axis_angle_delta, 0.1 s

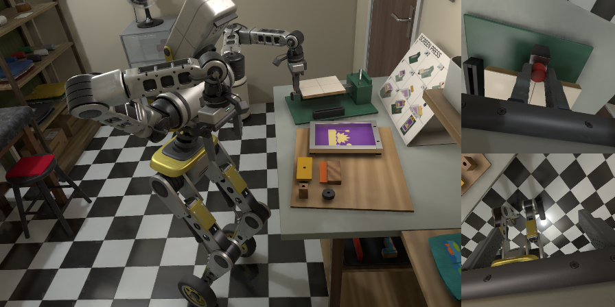R 331 -230 310, 0 0 -100, 0 -100 0, 110. L 178 488 110, 0 0 -100, -61 79 0, 20. Base. Camera 841 -836 836, -52 63 -58, 82 55 -13

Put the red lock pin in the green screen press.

left position: 0.0 0.0 -1.2; gripper: 0.0
base: 0.0 0.0 0.0
